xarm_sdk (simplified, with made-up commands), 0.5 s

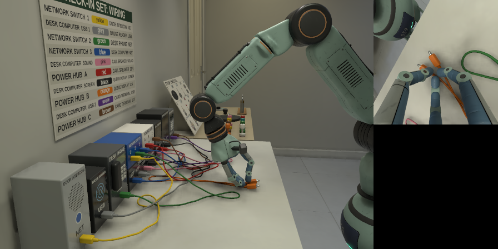R 351 52 19, -47 -8 -88, 87 15 -48, 9, tips 0 -14 147, 10 5 145, -11 5 146. Base. Camera 354 903 381, 18 -96 -22, -98 -19 -1
arm.set_servo_cartesian([350.7, 51.6, 19.4, -151.6, -0.1, 100.0])
arm.set_gripper_position(54)
arm.move_thumb(0.0, -14.1, 146.5)
arm.move_index(9.9, 5.3, 145.3)
arm.move_middle(-10.8, 5.4, 145.9)
base.move(0.0, 0.0, 0.0)

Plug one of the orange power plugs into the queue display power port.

arm.set_servo_cartesian([348.4, 47.0, 18.1, -151.5, -0.1, 100.0])
arm.set_gripper_position(214)
arm.move_thumb(0.0, -22.7, 146.4)
arm.move_index(24.9, 14.9, 147.5)
arm.move_middle(-23.9, 14.8, 146.9)
base.move(-0.1, 0.0, 0.0)
